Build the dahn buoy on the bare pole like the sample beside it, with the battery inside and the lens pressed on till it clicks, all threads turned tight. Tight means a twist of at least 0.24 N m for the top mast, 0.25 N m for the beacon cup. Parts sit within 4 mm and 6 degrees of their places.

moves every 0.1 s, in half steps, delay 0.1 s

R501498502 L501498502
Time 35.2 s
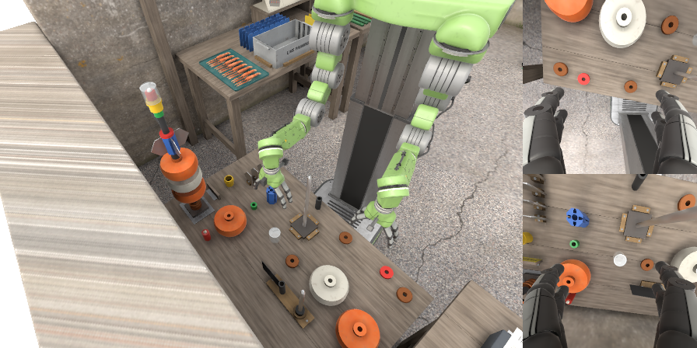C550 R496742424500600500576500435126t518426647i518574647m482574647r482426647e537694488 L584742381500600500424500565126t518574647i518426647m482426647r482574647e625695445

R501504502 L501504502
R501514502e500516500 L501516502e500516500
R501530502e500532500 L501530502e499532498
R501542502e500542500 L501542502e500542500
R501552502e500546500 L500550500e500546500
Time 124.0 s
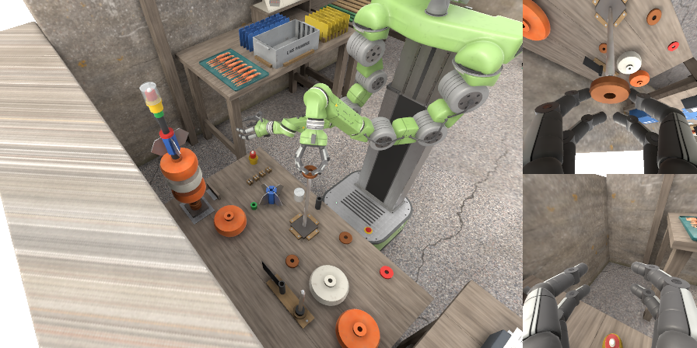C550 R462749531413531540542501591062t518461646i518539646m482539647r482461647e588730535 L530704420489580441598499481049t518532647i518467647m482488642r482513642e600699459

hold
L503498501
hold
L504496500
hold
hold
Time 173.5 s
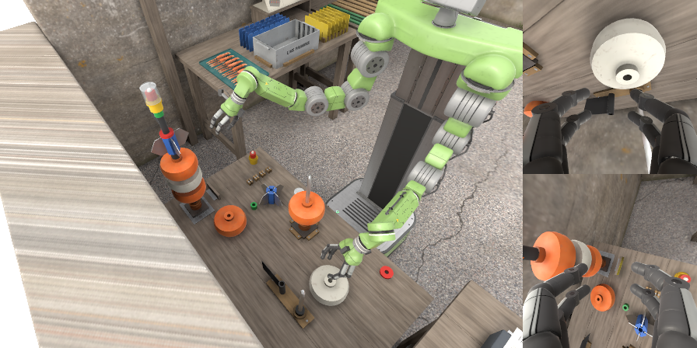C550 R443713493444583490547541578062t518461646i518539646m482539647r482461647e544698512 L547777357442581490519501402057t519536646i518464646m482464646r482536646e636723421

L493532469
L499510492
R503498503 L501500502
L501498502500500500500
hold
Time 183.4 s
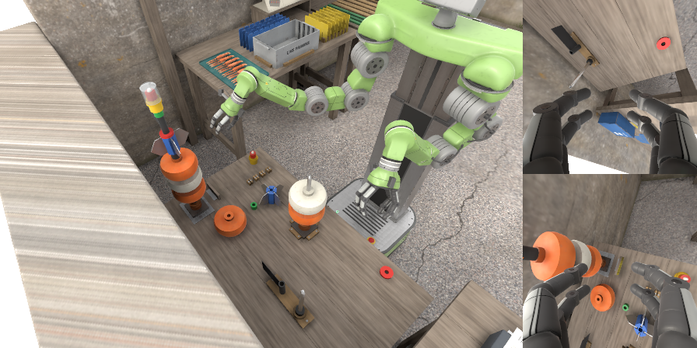C550 R443713493444583490547541578062t518461646i518539646m482539647r482461647e544698512 L581709375478582448595530507054t519535647i518465647m482466647r482535647e646705437

L562464385503460514500
L562464385503462514500
L565464387503462514500
L567462388503464514500
L568462390500472511500
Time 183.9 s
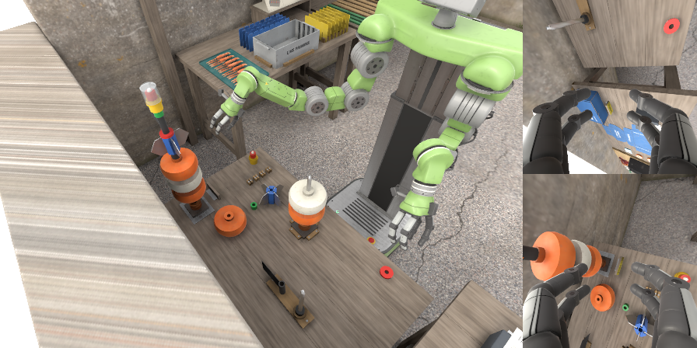C550 R443713493444583490547541578062t518461646i518539646m482539647r482461647e544698512 L595701348485583446584539538054t519535647i518465647m482466647r482535647e641701425

L569462392499478509500
L569460392
L569458392499494503500
L569458393498498501500
L570460395
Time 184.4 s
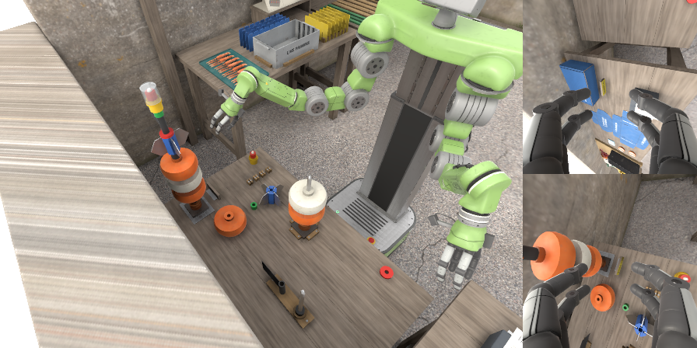C550 R443713493444583490547541578062t518461646i518539646m482539647r482461647e544698512 L614690315489583446574544552054t519535647i518465647m482466647r482535647e642687402

L565462404
L556466420
L534478453
L513490484
hold
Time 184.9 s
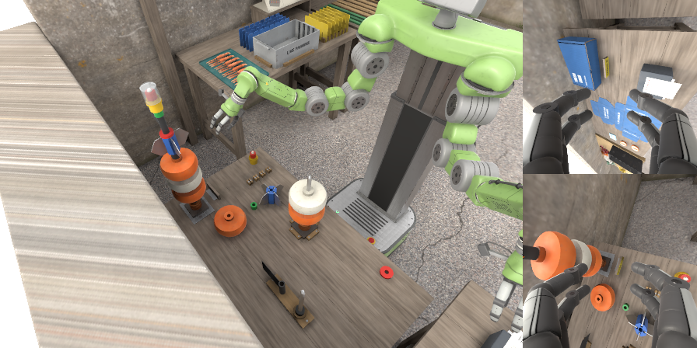C550 R443713493444583490547541578062t518461646i518539646m482539647r482461647e544698512 L627683295489583446574544552054t519535647i518465647m482466647r482535647e646679389

hold
hold
hold
L501500502
hold
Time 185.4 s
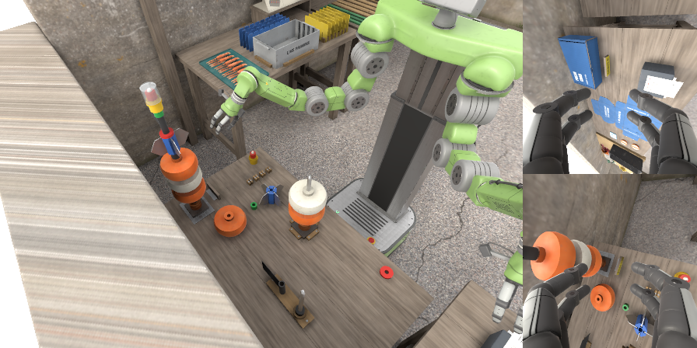C550 R443713493444583490547541578062t518461646i518539646m482539647r482461647e544698512 L627683295489583445574544551054t519535647i518465647m482466647r482535647e646679389

hold
hold
L501498502 B503498496
B510491483
B519481465
B527472449
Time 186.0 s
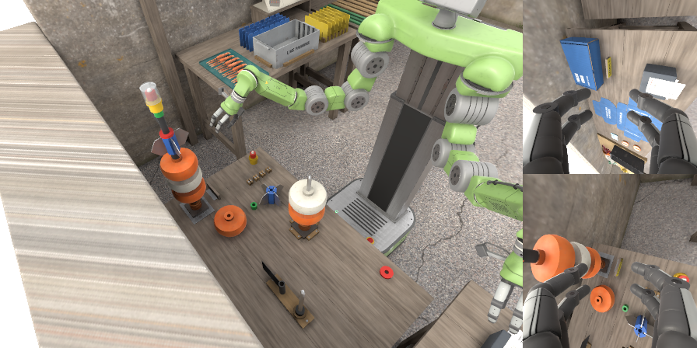C550 R441711499443582492549541577062t518461646i518539646m482539647r482461647e540698517 L618684296486583445575545549054t519535647i518465647m482466647r482535647e634679390

B532466439
B533464436
B531466440
B527472449
B519480463
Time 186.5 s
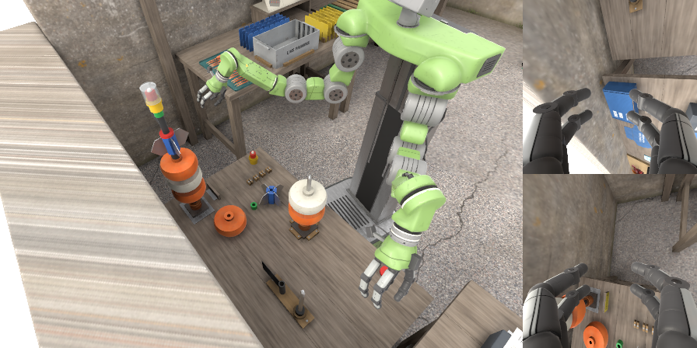C550 R420714549444583504565541564062t518461646i518539646m482539647r482461647e524698543 L548683312476583449585544531054t519535647i518465647m482466647r482535647e588679399

B509491481
hold
hold
hold
hold
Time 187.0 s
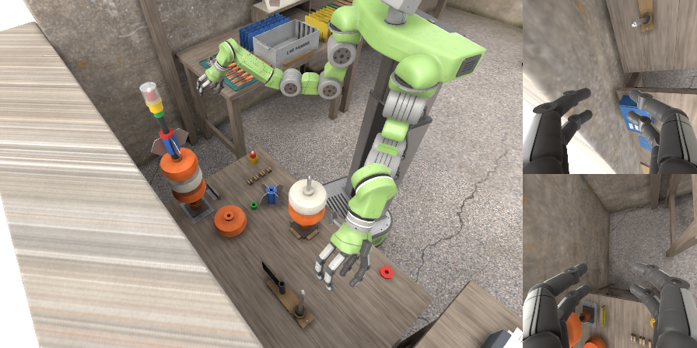C550 R421712560444582507568541561062t518461646i518539646m482539647r482461647e522698547 L536683316473583451586544527054t519535647i518465647m482466647r482535647e582679400

hold
hold
hold
hold
hold
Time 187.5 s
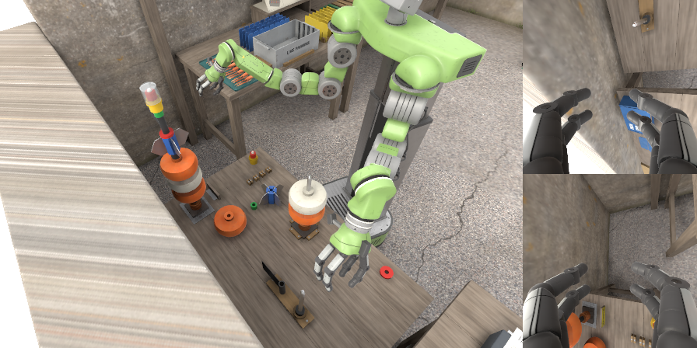C550 R419713560444583507568541561062t518461646i518539646m482539647r482461647e522698547 L535683317473583450586544527054t519535647i518465647m482466647r482535647e581679401

R511518460492510501500t500501500i500499500m500499500r500501500
R517540419482520502500t500503500i500496500m500496500r500504500
R521552396475528503500t500511499i500485498m500485498r500515498
R522554387471532502500t500504500i500495500m500495500r500505500
R525554384467534504500t500498500i500503500m500502500r500498500
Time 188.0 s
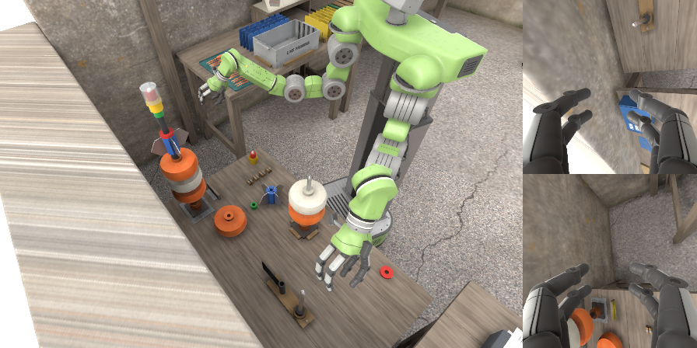C550 R422720546444582505575548546053t518465646i518534646m482534646r482466646e526704542 L535683317473583451586544527054t519535647i518465647m482466647r482535647e581679400

R527556383467536502500i500507501r500493501
R526556386465538502500
R524556385462540501500m500502500
R524556385461542499500
R524556385459542498500
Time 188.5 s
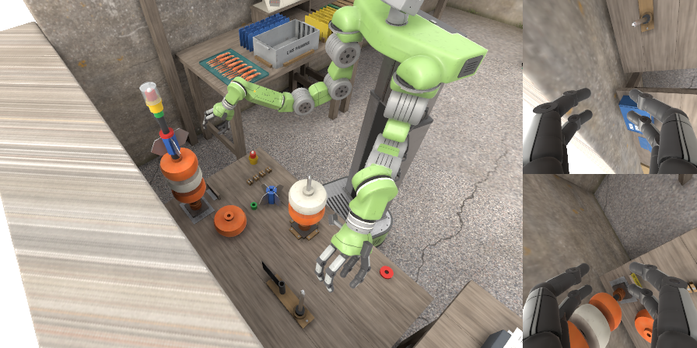C550 R429737510443582499582557497057t518463646i518536646m482536646r482464647e534716529 L535683316473583451586544527054t519535647i518465647m482466647r482535647e581679400

R524556385459542498500
R522556385461542497500
R520556386461540497500
R520558386460540496500
R520558386462540495500
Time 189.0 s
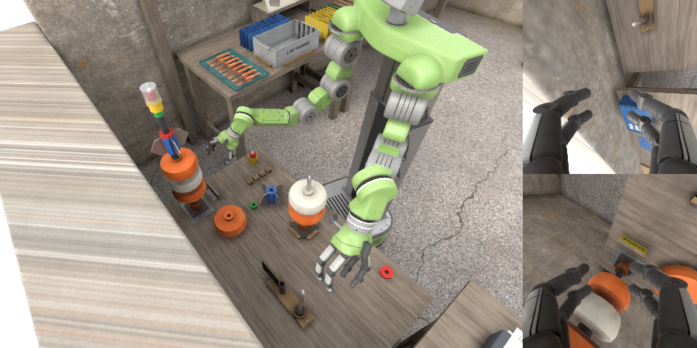C550 R434751481443582493573547451057t518463646i518536646m482536646r482464647e536720522 L535683316473583451586544527054t519535647i518465647m482466647r482535647e581679400

R520558386464538494500
R520558386463536492500
R518558387463536492500
R519560389466534493500
R517562391468532493500
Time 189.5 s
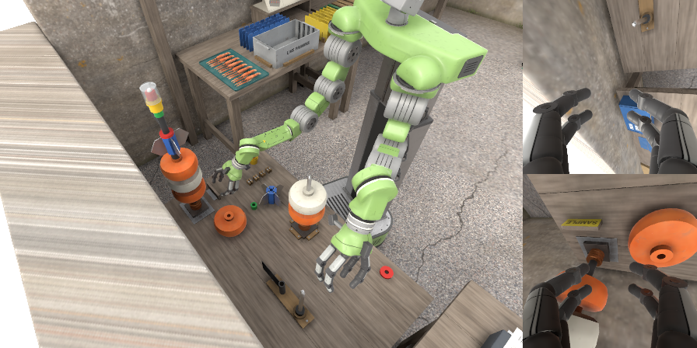C550 R439767450444581486551521417057t518463646i518536646m482536646r482464647e534719508 L535683316473583451586544527054t519535647i518465647m482466647r482535647e581679401

R516558409474526493500
R513548431479520495500
R508528465486510497500
R503508490
hold
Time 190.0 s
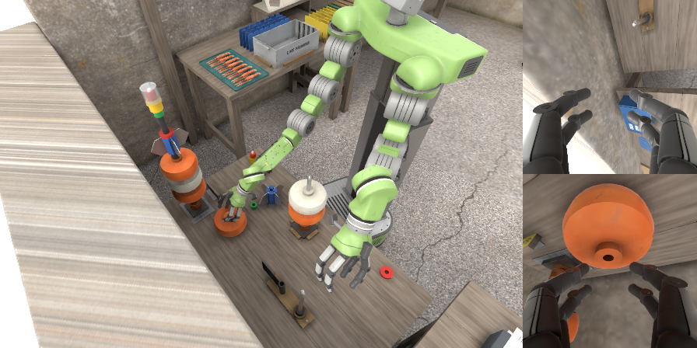C550 R443781427444581481532501405057t518463646i518536646m482536646r482464647e529712495 L535683316473583451586544527054t519535647i518465647m482466647r482535647e582679401

R498496507500500500500
hold
R499500503t500502500i500497500m500497500r500503500
R500512504500502500500t500508500i500492500m500492500r500509500
R499522509500504500500t500512500i500488500m500488500r500512500
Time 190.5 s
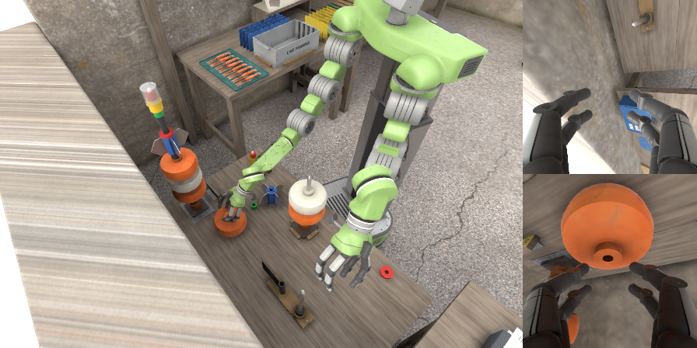C550 R443781428445581481532500405056t518464646i518536646m482536646r482464647e529712495 L535683316473583451586544527054t519535647i518465647m482466647r482535647e582679401

R499522509t500511500i500488500m500488500r500512500
R500516504t500501500i500498500m500498500r500503499
Rt500503499i500494498m500495498r500506498
Rt500507498i500487496m500491497r500510496
Rt500507498i500490497m500492498r500508498
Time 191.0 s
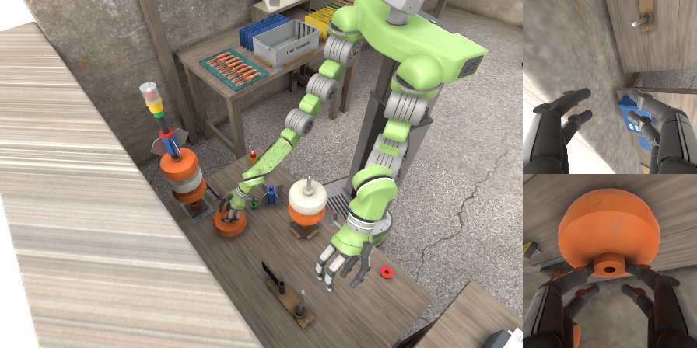C550 R442786428444581482531500405038t518473646i518527647m482524646r482476646e527710493 L535683316473583451586544527054t519535647i518465647m482466647r482535647e582679401

Rt500503499i500495499m500499500r500501500
Rm500503501r500497501
hold
Rt500504499
hold
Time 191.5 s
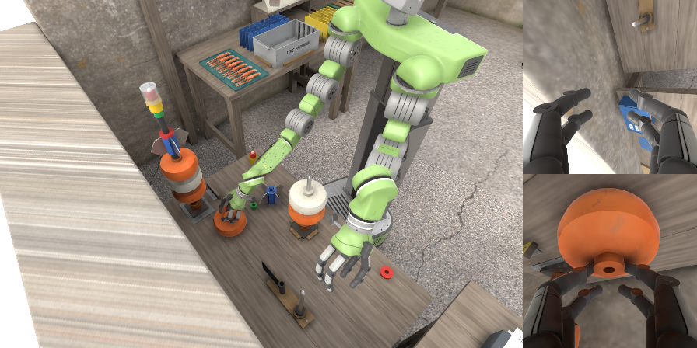C550 R442786428444581482531500405037t518473646i518526646m482521645r482480645e527710493 L535683316473583451586544527054t519535647i518465647m482466647r482535647e582679401

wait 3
R502496506
hold
R502496506
hold
hold
R504476500
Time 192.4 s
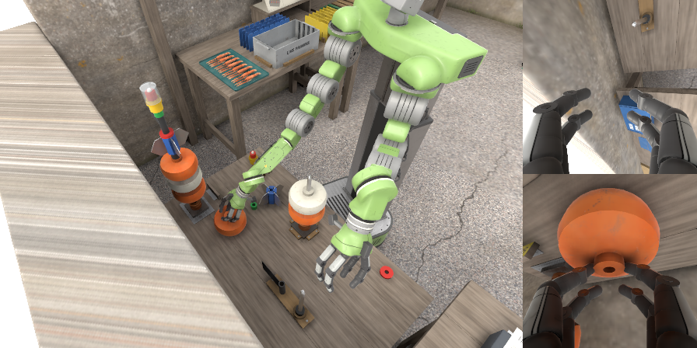C550 R443786429444581482531500405037t518473646i518526646m482521645r482480645e528711494 L535683316473583451586544527054t519535647i518465647m482466647r482535647e582679401

R513452500
R534430500t500506499i500493499m500498500r500501500
R557416498r500502500
R571410495t500507499i500491498m500496499r500504499
R576410493t500508498i500489497m500496499r500505499
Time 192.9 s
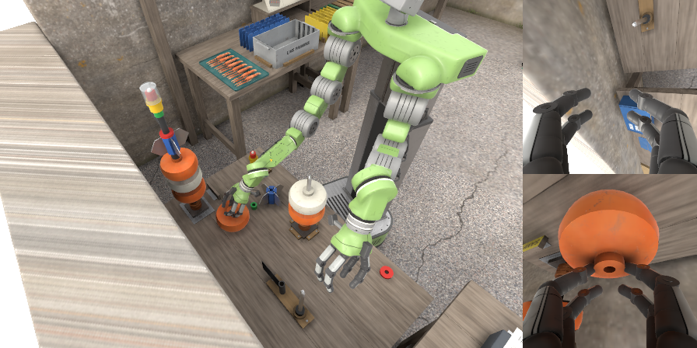C550 R449773428444581482531500405037t518474646i518526647m482519645r482481645e535717498 L535683316473583451586544527054t519535647i518465647m482466647r482535647e582679401

R579412494t500509498i500487497m500495499r500505499
R577416495t500509497i500485496m500495498r500505498
R567430497t500510497i500484495m500495498r500505498
R551446500
R529470502
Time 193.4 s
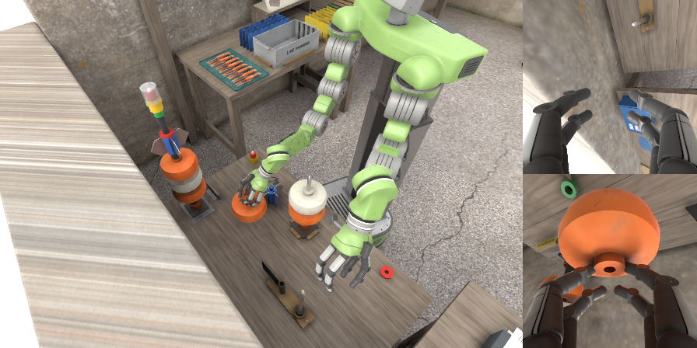C550 R469751427444581482531500405036t518474646i518526647m482513643r482488643e546719501 L535683316473583451586544527054t519535647i518465647m482466647r482535647e581679401

hold
hold
hold
hold
hold
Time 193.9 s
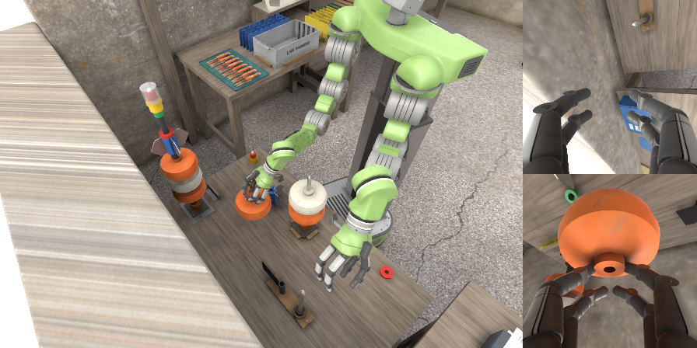C550 R472748427444581482531500405036t518474646i518526646m482511642r482490642e547719501 L535683316473583451586544527054t519535647i518465647m482466647r482535647e581679401

R501492502e499486498 L501492504
R501480502e499474498 L501480504
R501464504e497462499 L501464504e497468497
R501452504e499452498 L501452504e499456496
R501444502e499446498 L501444504e499448498
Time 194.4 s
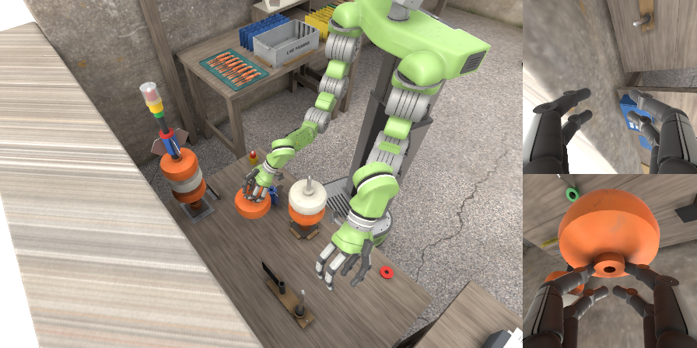C550 R472742427444581482531500405036t518474646i518526646m482511642r482490642e547711501 L535678316473583451586544527054t519535647i518465647m482466647r482535647e581673401

R503450503e499450498 L503448503e499450498
R503458503e499456498 L503456503e499458498
R501472502e499470498 L501472504e499474498
hold
hold
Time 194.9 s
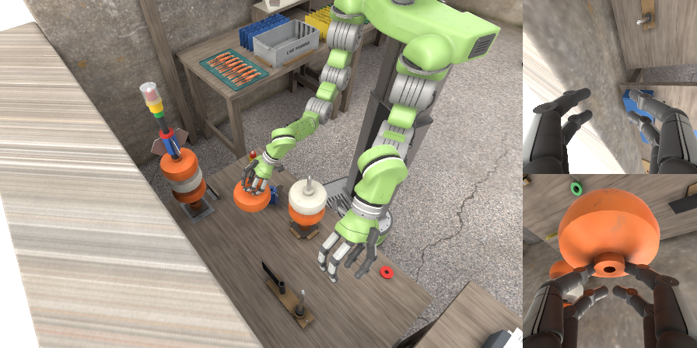C550 R473732427444581482531500405036t518474646i518526646m482511642r482490642e547702501 L535668317473583451586544527054t519535647i518465647m482466647r482535647e581664401

hold
hold
hold
R526460507
R548420510
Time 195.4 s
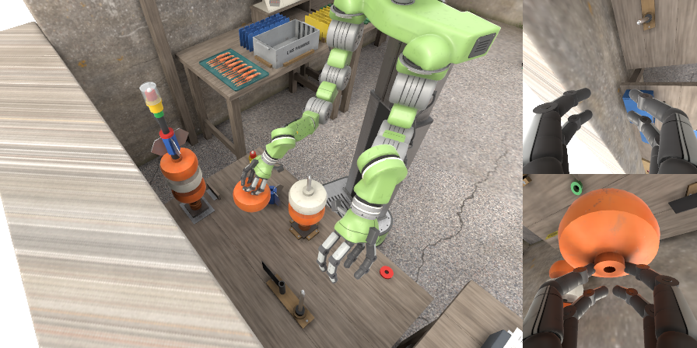C550 R473732427444581482531500405036t518474646i518526646m482511642r482490642e548702501 L535668316473583451586544527054t519535647i518465647m482466647r482535647e581664401

R565396510
R574388511502498499500
R582384508
R585388505
R591394498
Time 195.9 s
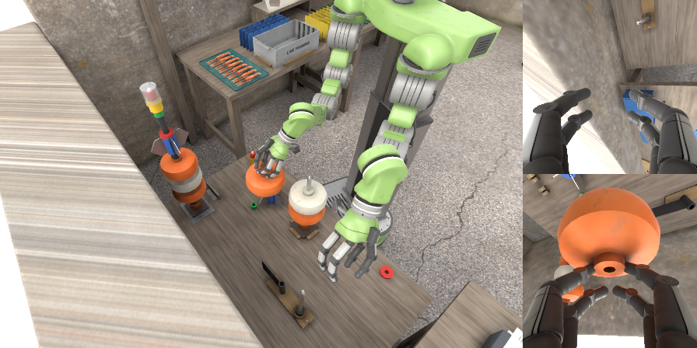C550 R492703429444581481532500405036t518474646i518526646m482511642r482490642e554693499 L535668316473583451586544527054t519535647i518465647m482466647r482535647e581664401

R599404491
R613424484
R620450479
R608488480
R586516483e534498500
